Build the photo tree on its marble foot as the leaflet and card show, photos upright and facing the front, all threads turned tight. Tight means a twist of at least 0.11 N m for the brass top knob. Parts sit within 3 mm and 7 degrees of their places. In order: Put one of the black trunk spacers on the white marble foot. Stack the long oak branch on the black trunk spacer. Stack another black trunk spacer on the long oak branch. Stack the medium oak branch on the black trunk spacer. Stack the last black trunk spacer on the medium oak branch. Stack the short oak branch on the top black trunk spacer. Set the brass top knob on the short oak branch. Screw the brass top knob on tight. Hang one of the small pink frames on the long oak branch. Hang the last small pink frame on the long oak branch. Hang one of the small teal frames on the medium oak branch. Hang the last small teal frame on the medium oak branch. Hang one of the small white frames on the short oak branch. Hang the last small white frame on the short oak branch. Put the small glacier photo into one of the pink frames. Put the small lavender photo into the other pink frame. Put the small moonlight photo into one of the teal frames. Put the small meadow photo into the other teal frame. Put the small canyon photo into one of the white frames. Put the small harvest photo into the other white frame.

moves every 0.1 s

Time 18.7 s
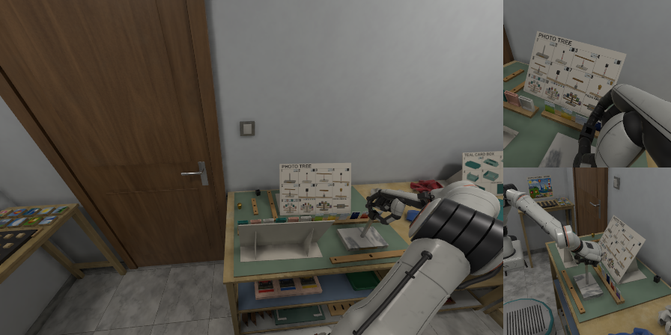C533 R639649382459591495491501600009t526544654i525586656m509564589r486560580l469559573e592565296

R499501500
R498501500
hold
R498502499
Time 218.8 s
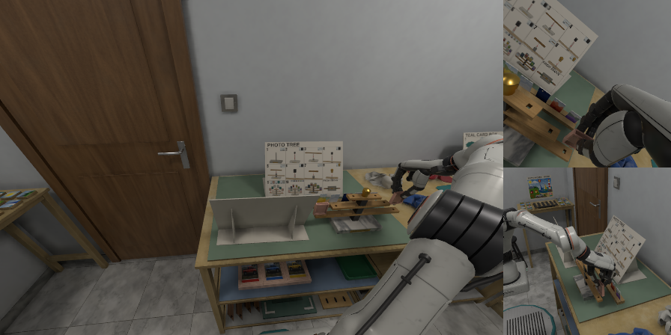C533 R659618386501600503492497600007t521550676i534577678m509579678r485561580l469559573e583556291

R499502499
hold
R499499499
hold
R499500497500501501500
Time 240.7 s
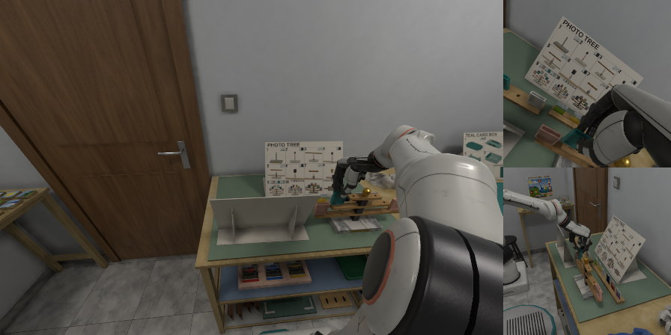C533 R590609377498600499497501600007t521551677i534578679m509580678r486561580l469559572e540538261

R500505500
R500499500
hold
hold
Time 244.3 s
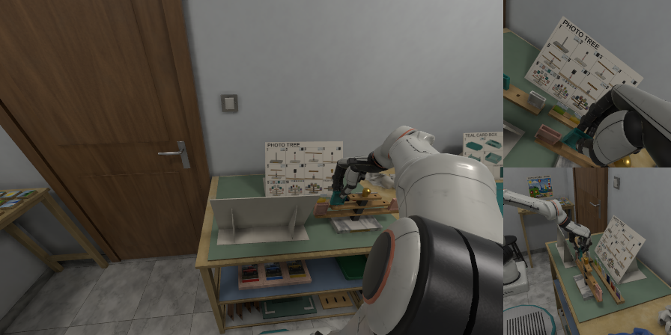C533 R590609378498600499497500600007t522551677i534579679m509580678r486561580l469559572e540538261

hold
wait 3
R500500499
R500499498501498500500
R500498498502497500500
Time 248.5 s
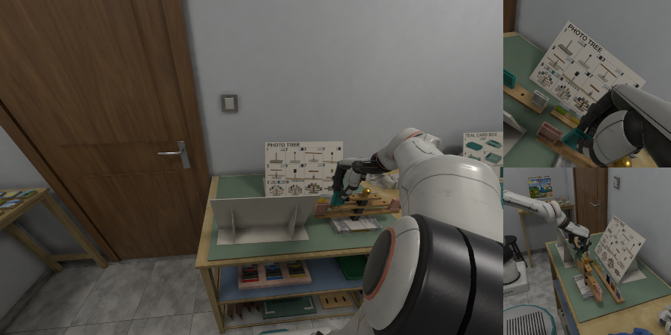C533 R591609377497600501491499600007t521551677i534579679m509580679r486561580l469559572e540538261

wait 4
R499500500
hold
R498500500
hold
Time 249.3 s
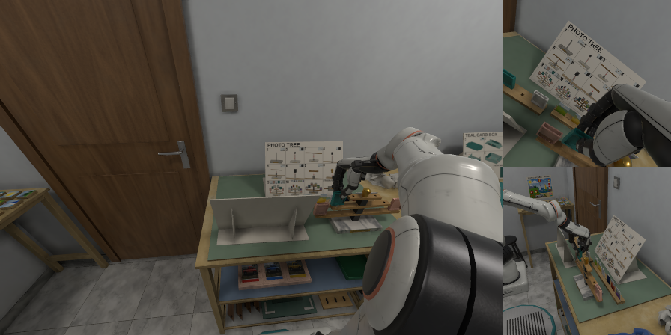C533 R590609377497600501491499600007t521551677i534579679m509580678r486561580l469559572e540538261

R499500499
R499500498
R500500498
R501500498
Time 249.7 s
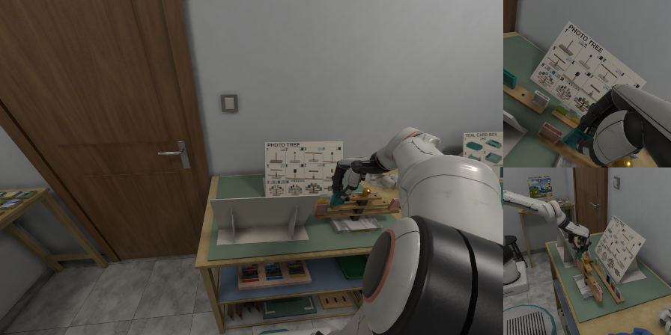C533 R590609377497600501491499600007t521551677i534579679m509580678r486561580l469559572e540538261

R502501499
hold
R502501501
hold
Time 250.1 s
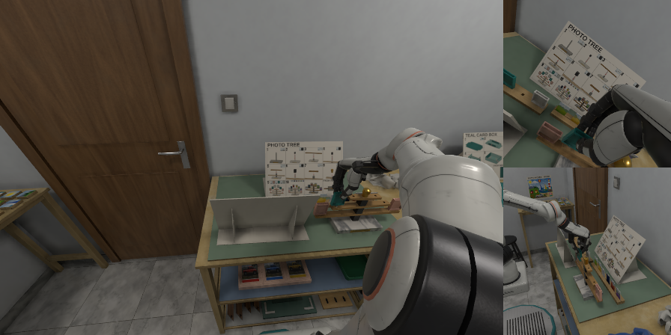C533 R591609377497600501491499600007t521551677i534579679m509580679r486561580l469559572e540538261

R500501501500500499500
R499501501
R499501501
R499501500
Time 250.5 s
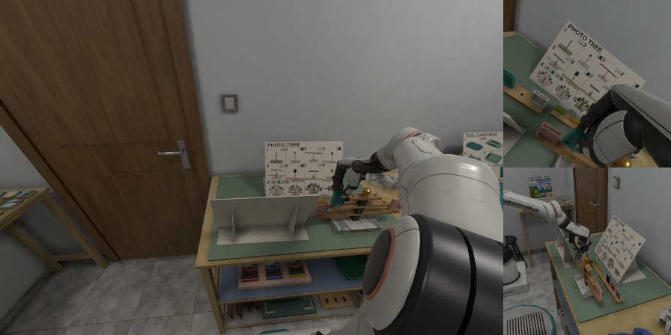C533 R590609377497600501491499600007t521551677i534579679m509580679r486561580l469559572e540538261

R498501500
R498501499
R500502499
R501502499
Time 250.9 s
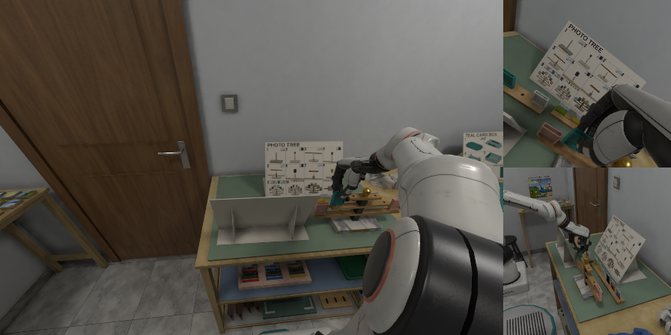C533 R590610377498600501491499600006t521551677i534579679m509580679r486561580l469559572e540538261

R501502499t502518494i498489496m499491495
hold
hold
R500503500
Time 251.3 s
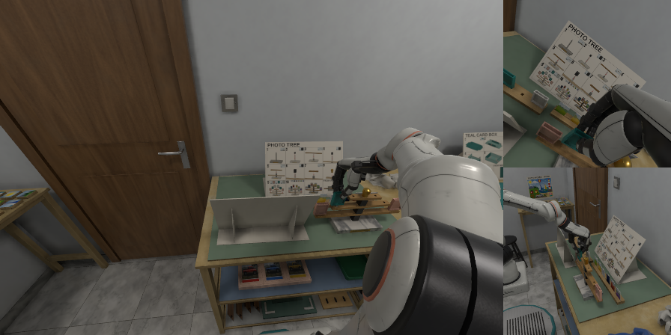C533 R590610377497600501491499600006t521551677i535578679m509580678r486561580l469559572e540538261

R500505500
R500507499
R500499500
R500499500
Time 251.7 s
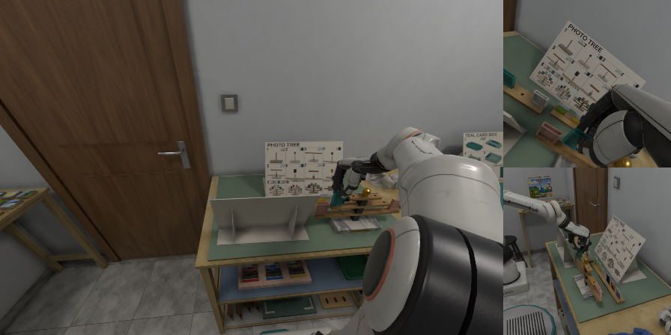C533 R590609377497600501491499600006t521551677i535578679m509580678r486561580l469559572e540538261

hold
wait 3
R500500499500501500500
R500498499500502501500
R500497499501502501500
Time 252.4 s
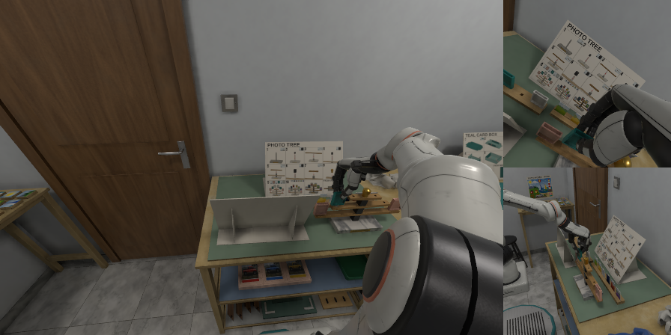C533 R590609377497600501492499600006t521551677i535578679m509580678r486561580l469559572e540538261

hold
R500500499
R500503500
R500504500
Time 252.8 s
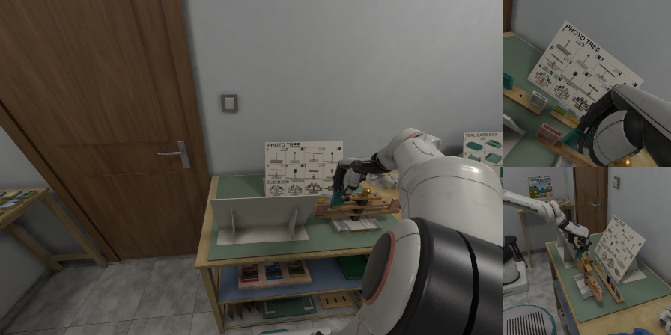C533 R590610377497600502493498600006t521551677i535578679m509580678r486561580l469559572e539538260

R500505500
R500499500
R500499499
hold
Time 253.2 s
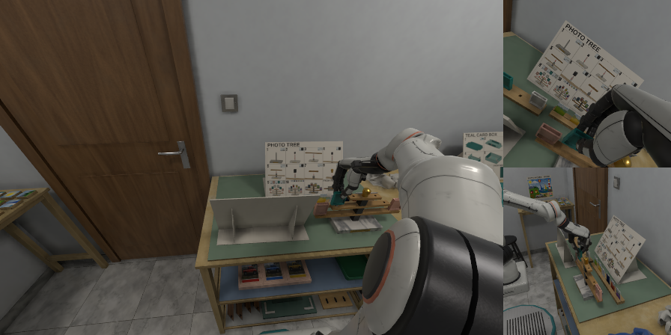C533 R590610377497600502493498600006t521551677i535578679m509580678r486561580l469559572e539538260

hold
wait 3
R499499500499500500500
R499498500
R499497500499500500500
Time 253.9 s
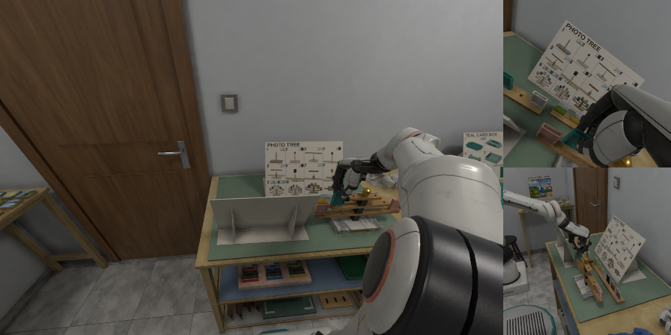C533 R590609377496600501493499600006t521551677i535578679m509580678r486561580l469559572e540538261

hold
R499501500
R500504500
R500505500
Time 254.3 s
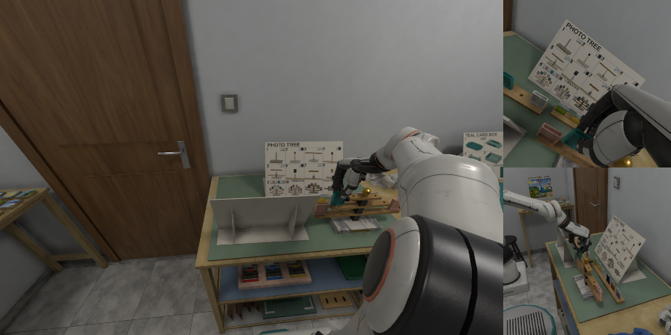C533 R590610377496600500493499600006t521551677i535578679m509580678r486561580l469559572e540538261

R500499500
R500499499
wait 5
R499500500
hold
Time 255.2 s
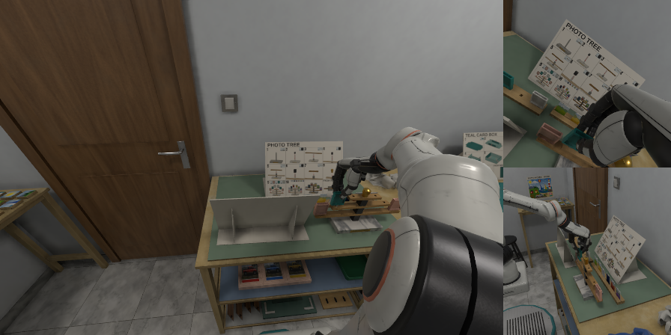C533 R590610377496600500493499600006t521551677i535578679m509580678r486561580l469559572e540538261

R499500500
R499500500
R499500499
R499500498t503518494i497489496m500492497
R500500498
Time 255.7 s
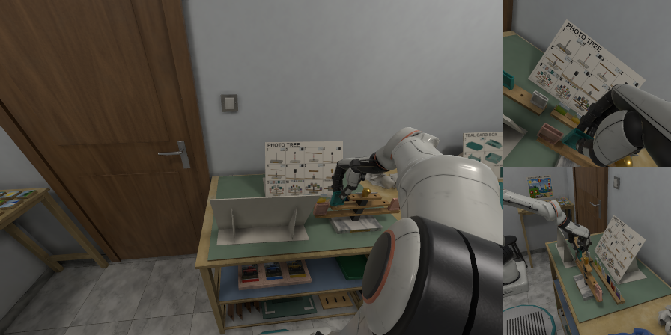C533 R590610377497600500493499600006t521551677i535578679m509580678r486561580l469559572e539538260

R501500498
R502500499
hold
R501501500
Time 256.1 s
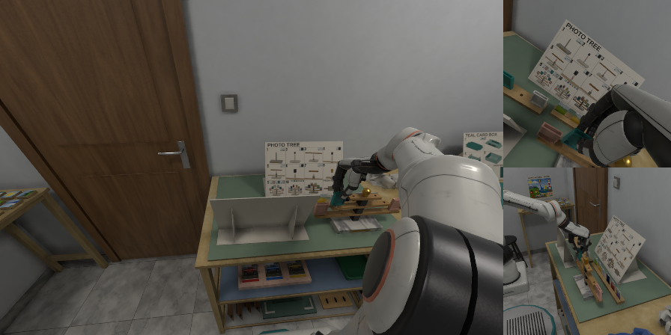C533 R590610376496600500493499600006t521551677i534578679m509580678r486561580l469559572e540538261

R501501501
hold
R499501501
R498501501
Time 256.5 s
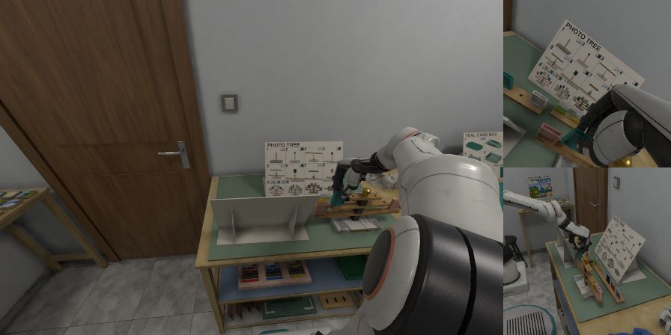C533 R590610377496600500493499600006t521551677i534578679m509580678r486561580l469559572e540538261

hold
R498501500
R498501499
R500502499
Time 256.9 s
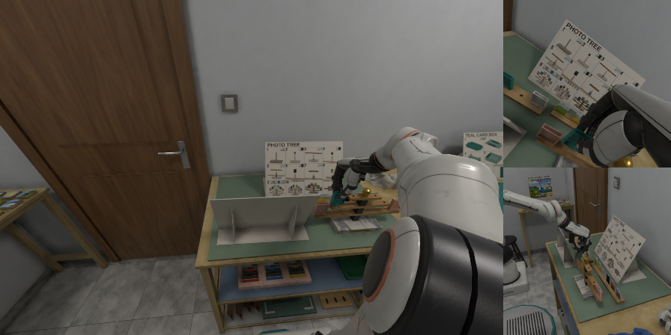C533 R590610377497600500493499600006t521551677i534578679m509580678r486561580l469559572e540538261

R501502499
hold
R500502499
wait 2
R500503500
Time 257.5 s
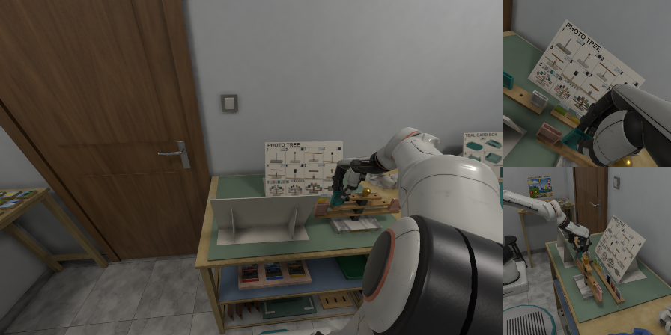C533 R590610377496600500493499600006t521551677i534578679m509580678r486561580l469559572e540538261

R500505500
R500507499
R500499500
R500499500
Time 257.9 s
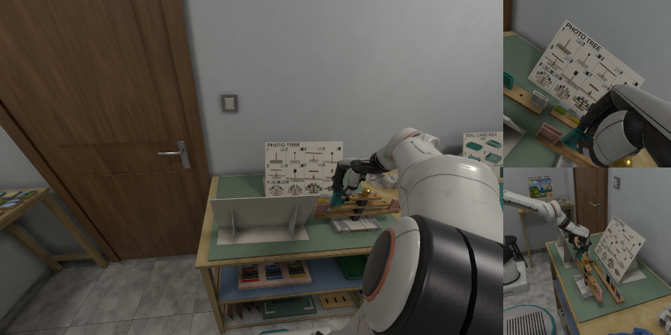C533 R590609377496600500493499600006t521551676i534578679m509580678r486561580l469559572e540538261

hold
hold
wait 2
R499500499501500499500
R499499498504501498500
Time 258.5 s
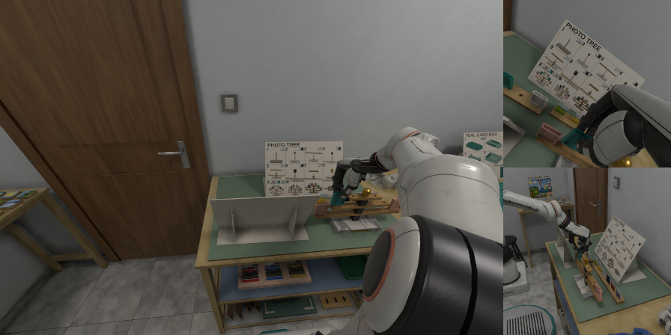C533 R590610377497600501493499600006t521551676i534578679m509580678r486561580l469559572e539538260

R499498497506501497500
R500498497
Rt504518495m499491496
R500502499
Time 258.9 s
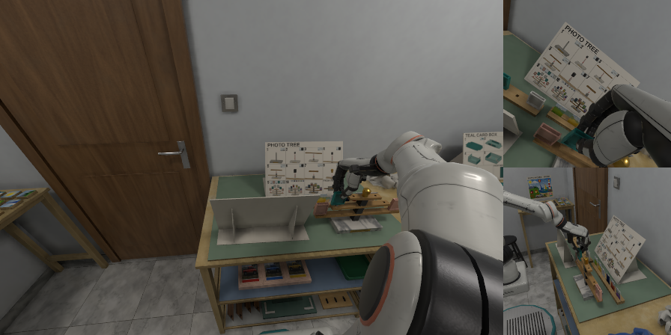C533 R590609376500600506494494600007t521551677i534578679m509580678r486561580l469559572e537538257

R500504499
R500505500
R500506500
R500506499
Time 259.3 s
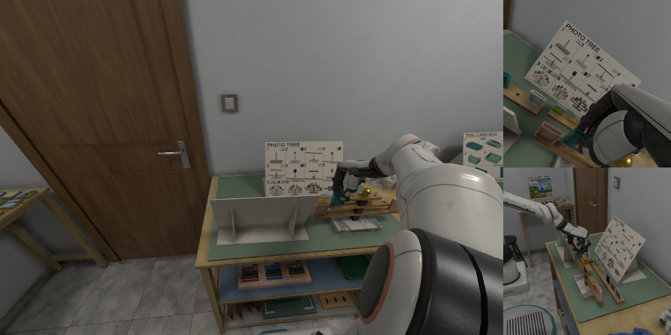C533 R590611376500600506494494600007t522551677i534578679m509579678r486561580l469559572e537538257

R500505499
R500503500501500500500
R500499500500500500500
R500499499
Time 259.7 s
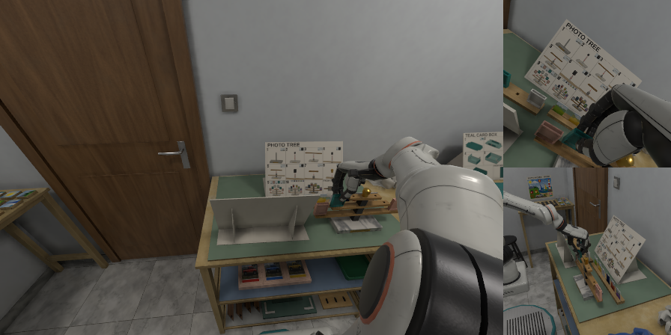C533 R591612376500600506494494600007t522551677i534578679m509579678r486561580l469559572e537538257

hold
hold
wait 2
Rt502512496i498493497m499494497
R499499500t500503499i500498499m500499499
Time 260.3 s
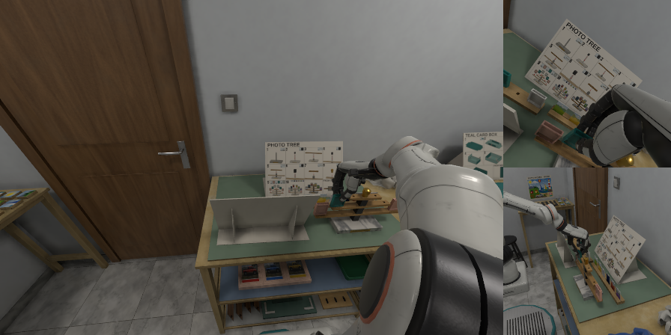C533 R590612376500600506494494600007t522550677i534578679m509579678r486561580l469559572e537538257

Rt500499500i500501500m500501500
R500498500t500499500i500502500m500502500
R500496500t500498500i500502500m500502500
R500493499t500498500i500502500m500502500
